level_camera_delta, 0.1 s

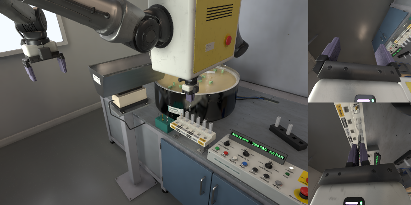R 187 571 1062, 0 100 0, 76 0 66, 7. L -389 224 668, 0 100 0, 72 0 69, 94. Base. Camera 858, -3 48 88, 100 6 0

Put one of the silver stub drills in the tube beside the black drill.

R515512486500500500497 L500500500500500500500 B500500500
